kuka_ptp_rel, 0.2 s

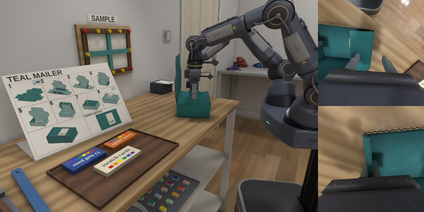R joints -13 47 0 83 -24 57 27, 538 -113 18, 0 0 -100, 0 100 0, 9. L joints -17 38 -2 78 -19 71 24, 534 126 121, 0 0 -100, -2 100 0, 67. Torso joints 447. Base. Camera 520 1066 380, 18 -93 -32, -98 -18 -2

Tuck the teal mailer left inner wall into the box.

R: GRIP(7.8)
L: PTP_REL {A1 -0.92, A2 2.20, A3 0.01, A4 0.63, A5 -0.15, A6 -2.37, A7 1.85}
